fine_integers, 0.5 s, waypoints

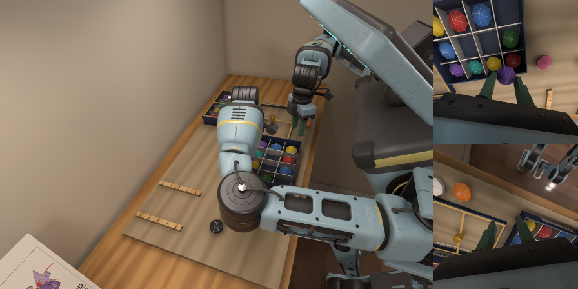R 359 -190 78, 1 1 -100, -57 82 0, 42. L 490 18 99, 1 0 -100, 38 92 0, 38. Base. Camera 290 623 693, 34 -68 -65, -92 -38 -9
35877,-18965,7839,-9421,29871,36,4185,48982,1828,9925,6156,30750,-24,3809,0,0,0

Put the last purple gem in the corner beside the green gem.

34353,-29111,7094,-5233,30957,-53,4185,38216,3678,8894,11417,29310,-117,3684,9,6,1
